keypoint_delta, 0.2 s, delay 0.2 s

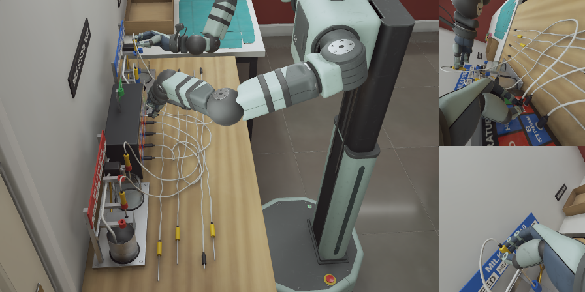R -275 807 1383, -87 3 -49, -49 1 87, 8, tips 13 29 105, 20 49 106, 5 49 105, -8 36 46. L -207 940 1166, -33 94 -3, 11 1 -99, 0, tips 14 -30 104, 14 -48 105, 6 -37 53, -8 -32 49. Base. Camera 1039, 1 68 73, 100 -1 0

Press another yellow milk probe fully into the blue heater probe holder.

R500506500496500507504500493t502517494i498491496m500492496r500500500 L495499500499500501499500501t502482492i503516493m500500500r500500500
